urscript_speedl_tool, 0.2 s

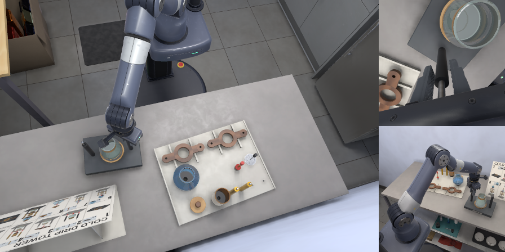R -139 974 326, -1 100 -1, -89 0 46, 27. Base. Camera 1103, 8 92 37, 100 -9 0

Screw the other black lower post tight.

speedl(in_tool([-0.001, -0.002, -0.003, 0.00, 0.00, 0.03]), a=5)
rq_move(255)
set_base([0.000, 0.000, 0.00])
